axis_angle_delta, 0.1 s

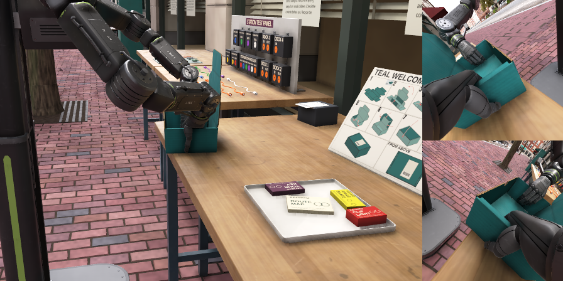R 406 -97 814, -15 -9 -99, -4 100 -8, 4, tips 13 29 103, 17 47 103, 3 45 103, -10 43 101, -23 46 91. L 439 136 823, -15 -8 -99, 10 99 -9, 12, tips 12 -28 103, 14 -51 104, 3 -53 104, -10 -54 101, -23 -54 91. Base. Camera 155 -1387 1236, 24 93 -29, 97 -25 1

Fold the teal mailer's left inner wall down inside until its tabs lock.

right position: -0.1 -0.2 -0.6; rotation: -0.10 0.97 -0.21 1.4; gripper: 0.0; thumb: 0.1 2.1 -1.0; index: 0.0 -1.1 -0.5; middle: 0.0 -0.3 -0.1; ring: 0.0 -0.1 0.0; little: 0.0 0.0 0.0
left position: 0.1 0.1 -0.2; rotation: -0.04 0.90 0.44 1.0; gripper: 0.0; thumb: 0.5 -3.1 -1.6; index: 0.2 2.0 -0.9; middle: 0.1 1.0 -0.4; ring: 0.0 0.3 -0.1; little: 0.1 0.1 0.0
base: 0.0 0.0 0.0
